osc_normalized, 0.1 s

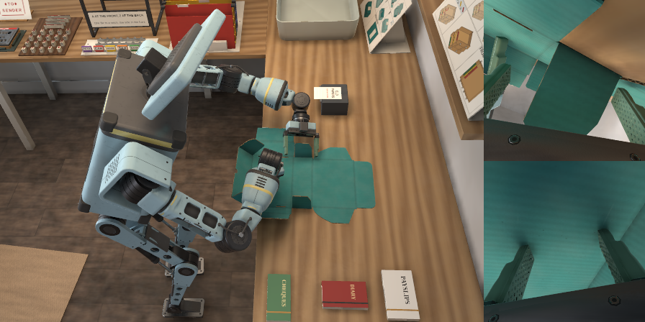R 425 23 777, -9 31 -95, -95 -30 0, 71. L 571 143 798, -7 -89 -45, 97 4 -23, 110. Base. Camera 414 -1178 2265, -4 66 -75, 100 -2 -7

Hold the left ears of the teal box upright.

[0.000, 0.000, 0.000, 0.000, 0.000, 0.000, -0.31, 0.000, 0.000, 0.000, 0.000, 0.000, 0.000, -1.00, 0.000, 0.000, 0.000]
